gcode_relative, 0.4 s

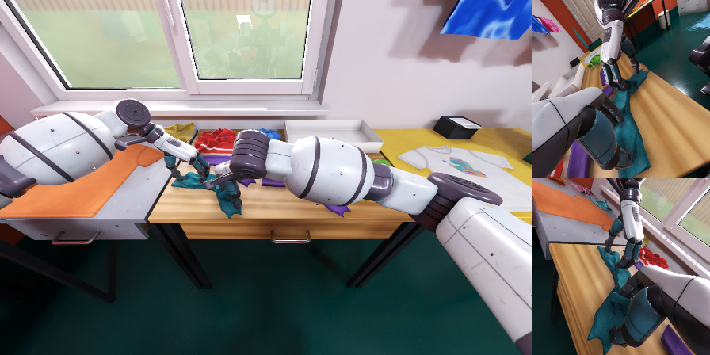R 662 117 784, 0 1 -100, 83 55 1, 60, tips 22 18 154, 30 98 154, 6 98 155. L 755 281 784, 0 0 -100, -1 100 0, 61, tips 21 -17 153, 30 -98 155, 6 -98 155. Base. Head 0 42. Camera 265 0 1223, 74 0 -67, 0 -100 0

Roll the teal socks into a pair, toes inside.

T1 G91 G1 X-4.0 Y-2.2 Z-0.8 A0.0 B0.0 C0.0 S60.3
T2 G91 G1 X-0.3 Y4.4 Z-0.3 A0.0 B0.0 C0.0 S60.7
